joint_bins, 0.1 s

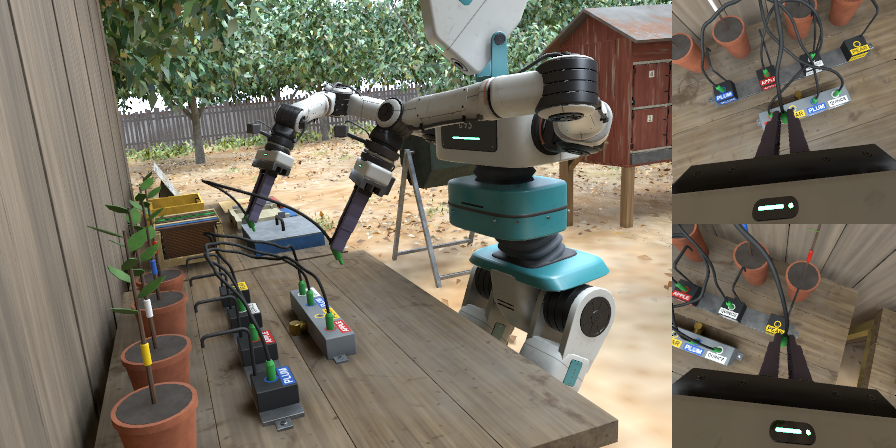R joints 116 46 -114 96 -95 61 47, 613 -237 1002, 50 5 -86, 10 -99 1, 13. L joints 111 39 -105 110 -101 65 57, 545 114 994, 48 -15 -86, -30 -95 0, 13. Torso joints 337. Base. Camera 944 1036 1266, -39 -89 -23, -91 42 -9

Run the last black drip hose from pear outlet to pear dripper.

123 122 125 129 108 124 155 0 124 124 125 133 106 128 155 0 128 128 128 128
